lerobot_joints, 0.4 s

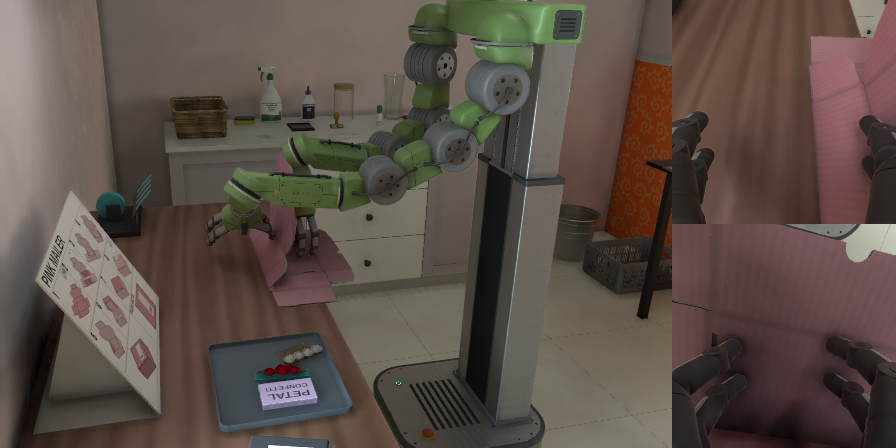R joints -25 -6 63 47 47 -130 -33, 493 -9 818, 1 1 -100, -25 97 0, 73, tips 18 -45 147, 18 45 147, -18 44 147, -18 -44 147. L joints -1 37 16 43 83 -113 43, 647 4 869, 1 -72 -70, -100 -2 0, 126, tips 19 74 147, 18 -74 147, -18 -74 146, -18 80 140. Torso joints 668. Base. Camera 783 1514 1475, -23 -90 -36, -97 24 2
{"right_j1.pos": -24.5, "right_j2.pos": -5.6, "right_j3.pos": 63.4, "right_j4.pos": 46.6, "right_j5.pos": 47.1, "right_j6.pos": -130.1, "right_j7.pos": -33.0, "right_grip.pos": 58, "right_thumb_x.pos": 17.9, "right_thumb_y.pos": -44.5, "right_thumb_z.pos": 146.6, "right_index_x.pos": 18.4, "right_index_y.pos": 44.5, "right_index_z.pos": 146.7, "right_middle_x.pos": -18.4, "right_middle_y.pos": 44.2, "right_middle_z.pos": 146.5, "right_ring_x.pos": -18.4, "right_ring_y.pos": -44.2, "right_ring_z.pos": 146.9, "left_j1.pos": -1.4, "left_j2.pos": 36.8, "left_j3.pos": 16.4, "left_j4.pos": 42.9, "left_j5.pos": 82.9, "left_j6.pos": -113.1, "left_j7.pos": 43.2, "left_grip.pos": 100, "left_thumb_x.pos": 18.6, "left_thumb_y.pos": 73.9, "left_thumb_z.pos": 146.9, "left_index_x.pos": 18.4, "left_index_y.pos": -74.1, "left_index_z.pos": 146.5, "left_middle_x.pos": -18.4, "left_middle_y.pos": -73.8, "left_middle_z.pos": 146.5, "left_ring_x.pos": -18.4, "left_ring_y.pos": 80.0, "left_ring_z.pos": 140.0, "t1.pos": 668.2, "forward.pos": 0.0, "left.pos": 0.0, "turn_left.pos": 0.0}

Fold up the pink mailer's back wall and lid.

{"right_j1.pos": -24.5, "right_j2.pos": -5.5, "right_j3.pos": 61.5, "right_j4.pos": 46.4, "right_j5.pos": 46.1, "right_j6.pos": -128.5, "right_j7.pos": -34.0, "right_grip.pos": 58, "right_thumb_x.pos": 17.9, "right_thumb_y.pos": -44.5, "right_thumb_z.pos": 146.6, "right_index_x.pos": 18.4, "right_index_y.pos": 45.4, "right_index_z.pos": 147.9, "right_middle_x.pos": -18.4, "right_middle_y.pos": 44.6, "right_middle_z.pos": 146.7, "right_ring_x.pos": -18.4, "right_ring_y.pos": -41.6, "right_ring_z.pos": 148.2, "left_j1.pos": -1.0, "left_j2.pos": 46.4, "left_j3.pos": 10.3, "left_j4.pos": 36.1, "left_j5.pos": 79.0, "left_j6.pos": -106.1, "left_j7.pos": 36.6, "left_grip.pos": 100, "left_thumb_x.pos": 18.6, "left_thumb_y.pos": 73.7, "left_thumb_z.pos": 146.9, "left_index_x.pos": 18.4, "left_index_y.pos": -74.1, "left_index_z.pos": 146.5, "left_middle_x.pos": -18.4, "left_middle_y.pos": -73.7, "left_middle_z.pos": 147.2, "left_ring_x.pos": -18.4, "left_ring_y.pos": 80.3, "left_ring_z.pos": 143.6, "t1.pos": 667.1, "forward.pos": 0.0, "left.pos": 0.0, "turn_left.pos": 0.0}
